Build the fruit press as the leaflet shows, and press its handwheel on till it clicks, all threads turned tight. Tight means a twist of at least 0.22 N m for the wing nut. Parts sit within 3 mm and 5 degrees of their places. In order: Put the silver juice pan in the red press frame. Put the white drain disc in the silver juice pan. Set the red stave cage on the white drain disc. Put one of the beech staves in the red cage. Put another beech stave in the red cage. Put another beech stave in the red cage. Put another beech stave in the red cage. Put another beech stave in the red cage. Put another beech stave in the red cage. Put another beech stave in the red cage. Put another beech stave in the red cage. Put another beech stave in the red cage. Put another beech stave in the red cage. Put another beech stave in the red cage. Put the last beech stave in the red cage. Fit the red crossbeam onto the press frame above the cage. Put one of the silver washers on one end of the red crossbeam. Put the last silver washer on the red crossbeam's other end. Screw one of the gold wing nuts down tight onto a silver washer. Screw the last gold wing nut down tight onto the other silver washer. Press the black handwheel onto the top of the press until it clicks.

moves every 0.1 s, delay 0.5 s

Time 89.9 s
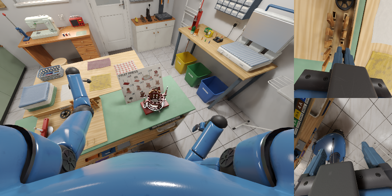C555 R596691302500600500594500465094e546653243 L357665373468594489468500595009e412624309

L562501511497519500500
L563500509496520500500
L563500507495520500500
L563498506495520501500
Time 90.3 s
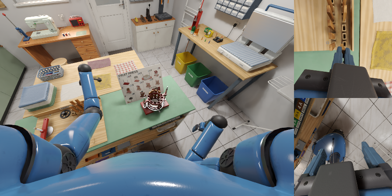C555 R596691302500600500594500465094e546653243 L380662379465594493490504599009e425628309

L563498504494521501500
L563497503494521501500
L562494503495519501500
L562490507498516499500
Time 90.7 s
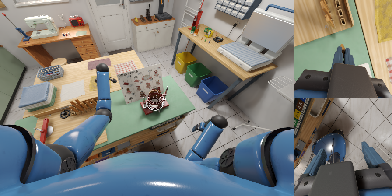C555 R596691302500600500594500465094e546653243 L404663383464593497515509598009e434631308

L562486512502513496500
L560480515505512495500
L558475515508511496500
L557472512510511498500
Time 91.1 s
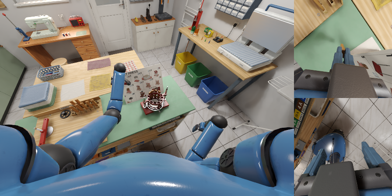C555 R596691302500600500594500465094e546653243 L436661385462592502548518586009e450630308

L556470507510511499500
L556468501508511500500
L556469495505511500500
L557473488502512498500
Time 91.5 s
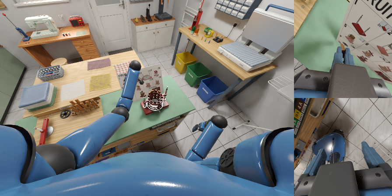C555 R596691302500600500594500465094e546653243 L463654390467594513565513575009e461626311

L557481482500512497500
L556494477496511496500
L553507475492510496500
L545515481493509497500
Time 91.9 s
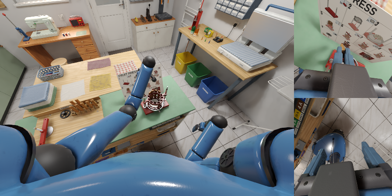C555 R596691302500600500594500465094e546653243 L485643393471591529576503565009e470623310

L535518489497507499500
L524517498500505499500
L516513504503503499500
L507506505503502499500
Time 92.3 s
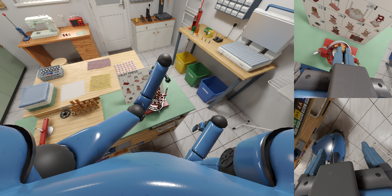C555 R596691302500600500594500465094e546653243 L512635384481593531587501550009e484617307

hold
L499500500
hold
hold
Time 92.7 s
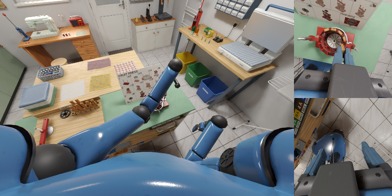C555 R596691302500600500594500465094e545653243 L527643380486595529591501541009e488616305

hold
L499506500500499501500
L498512500
L499516500
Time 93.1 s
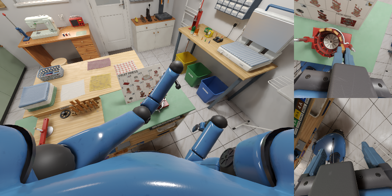C555 R596691302500600500594500465094e546653243 L528644381487594532592500540009e488617305

L499519500
L500526500
L500531500
L500534500
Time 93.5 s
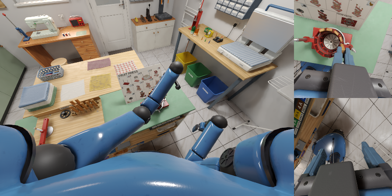C555 R596691302500600500594500465094e546653243 L527646381485594531591501541009e488617305

L500532500
L500525500
L500519499
L499515499
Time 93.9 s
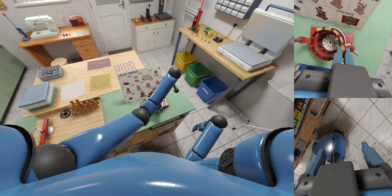C555 R596691302500600500594500465094e546653243 L527657381485594531591501541009e486620303

L500512499499500500510
L500507500
hold
hold
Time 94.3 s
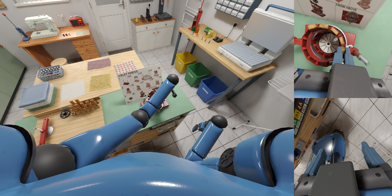C555 R596691302500600500594500465094e546653243 L527668381485594531591501541009e485622302

hold
hold
L500490499
L499482500
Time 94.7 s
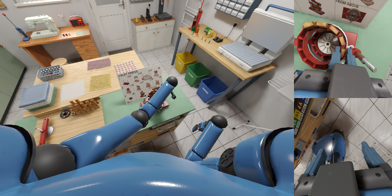C555 R596691302500600500594500465094e546653243 L527673381485594531591501541019e485622302

L493481500500498500500
L485484500499496499500
L471488500497493499500
L458491500496490499500
L446496501495486499500
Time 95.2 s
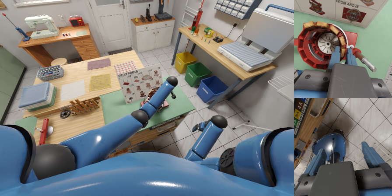C555 R596691302500600500594500465094e546653243 L527670381486594531591501541019e485622302

L437501502493484499503
L434504503493483500500
L434504503494483501500
L435505503495484500500
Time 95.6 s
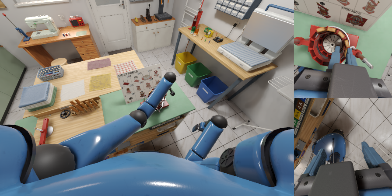C555 R596691302500600500594500465094e545653243 L518664381484595527588501548019e479625303

L435505502495484500504
L435505501496484500500
L434505501497484500500
L434505500497484500500
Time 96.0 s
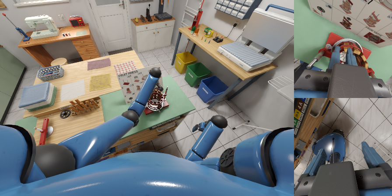C555 R596691302500600500594500465094e546653243 L491664382481597514574505567019e467629305

L435504499498484500500
L436503497499485500500
L435502496499485500503
L435500494499485501500
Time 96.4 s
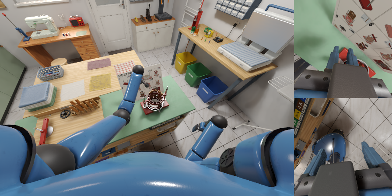C555 R596691302500600500594500465094e546653243 L462666383479598502555510583024e454631307

L436499492500485501504
L436499491501485500500
L436498490501485500500
L436498489501485501500
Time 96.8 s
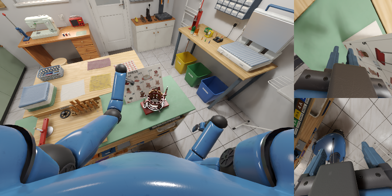C555 R596691302500600500594500465094e546653243 L437668383480598495537512592024e444631308

L436498489502485502500
L436497488503486502500
L436498487504486502500
L436499488505486502500
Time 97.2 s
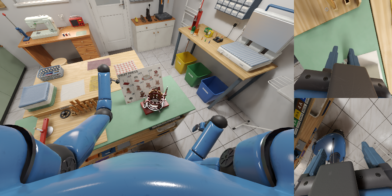C555 R596691302500600500594500465094e546653243 L405668379483598490512512599028e428629309

L437501489505486502500
L441505490504487501500
L448510492504489501500
L465517495503492501500
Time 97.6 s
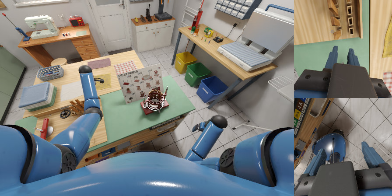C555 R596691302500600500594500465094e546653243 L376667374483598490489509599028e415626308

L481522497502495500500
L493522500
L499518501
L501510500
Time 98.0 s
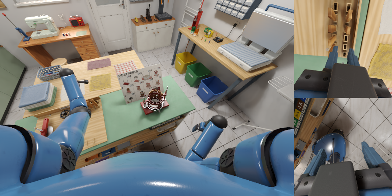C555 R596691302500600500594500465094e546653243 L350669370484598492469502595028e401619308

L501503500
hold
hold
L500500500500500500472
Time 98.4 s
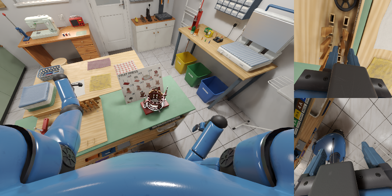C555 R596691302500600500594500465094e546653243 L342678368484599494463500593028e398616308

hold
L500499500
hold
hold
hold
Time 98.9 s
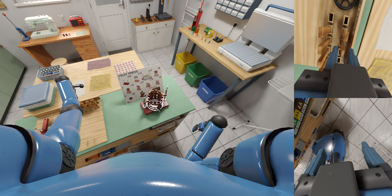C555 R596691302500600500594500465094e546653243 L342680369484599494463500593028e398616308

L500498500
L500490500
L500480500
L502473500
L506470501499502500500
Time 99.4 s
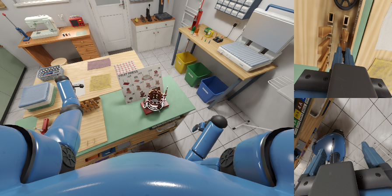C555 R596691302500600500594500465094e546653243 L342680369484599494463500593009e398616308

L515476504499505500500
L526485507499508499500
L541493511498512498500
L552498515498515498500
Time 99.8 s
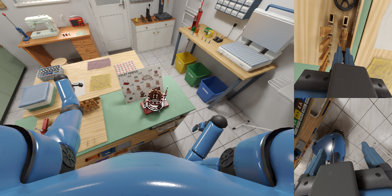C555 R596691302500600500594500465094e546653243 L342674369484599494463500593009e399617307

L559504516498517498500
L562506515498518498500
L562508513498519498500
L562509510498520498500
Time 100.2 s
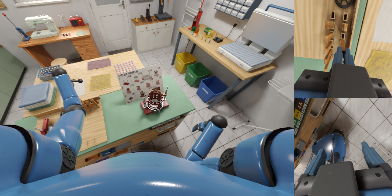C555 R596691302500600500594500465094e546653243 L350665371484599494472501596009e404620308

L563509507498521498500
L563508505498522498500
L563508503497522497500
L563507501496521497500
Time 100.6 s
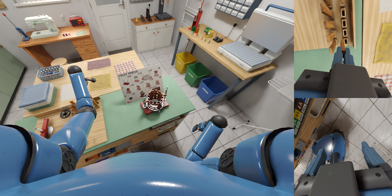C555 R596691302500600500594500465094e546653243 L376667378485599495498504600009e417627308

L564504499496521497500
L563502497497521497500
L563498497498521497500
L563493499500520497500
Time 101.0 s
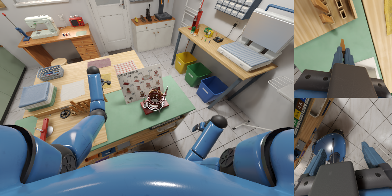C555 R596691302500600500594500465094e546653243 L404671381486599497531507595009e430632306

L561484505504519498500
L557476511507518499500
L554469513508517499500
L553466512509517499500
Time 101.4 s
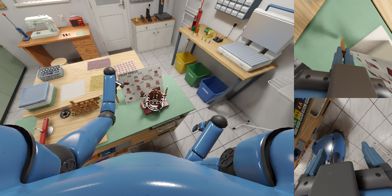C555 R596691302500600500594500465094e546653243 L429672380489599496556510582009e439633305

L552462510510517499500
L551461506510518499500
L550459502511519499500
L550461497511519500500
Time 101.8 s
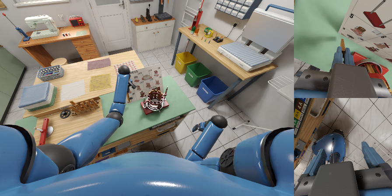C555 R596691302500600500594500465094e546653243 L458664383491599505580504560009e452632306

L552468491509518500500
L554478484506518500500
L555497479499517501500
L555513478493515503500
